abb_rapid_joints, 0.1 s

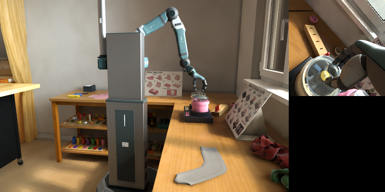R joints 77 49 120 -28 1, 187 -486 946, 2 -2 -100, 20 -98 3, 32, tips 15 20 124, 21 67 124, 4 67 123. Torso joints 816. Base. Camera -1556 -473 1224, 96 23 -19, 23 -97 -1
MoveAbsJ [77.2,49.5,119.7,-27.5,1.4], vmax, fine, tool0;
g_MoveTo 31.9;
Set_thumb [15.2,20.2,123.9];
Set_index [20.6,67.5,124.2];
Set_middle [4.1,66.7,123.1];
Set_torso [815.6];
Set_base [0.0,0.0,0.0];

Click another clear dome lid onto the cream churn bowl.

MoveAbsJ [77.1,49.5,119.9,-27.0,1.6], vmax, fine, tool0;
g_MoveTo 16.8;
Set_thumb [16.2,34.2,120.9];
Set_index [20.6,60.0,122.2];
Set_middle [4.1,62.7,122.6];
Set_torso [814.0];
